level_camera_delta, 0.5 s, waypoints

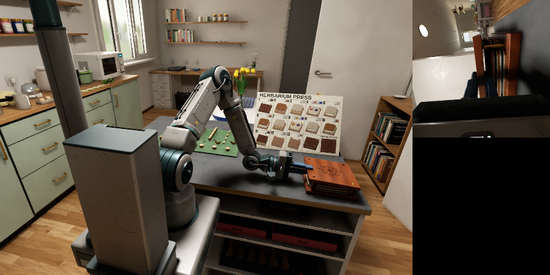R 401 493 768, 96 5 -26, -5 100 2, 11. Base. Camera 560, 0 42 91, 100 1 0

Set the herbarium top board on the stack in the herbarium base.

R488500503500500500515 B500500500
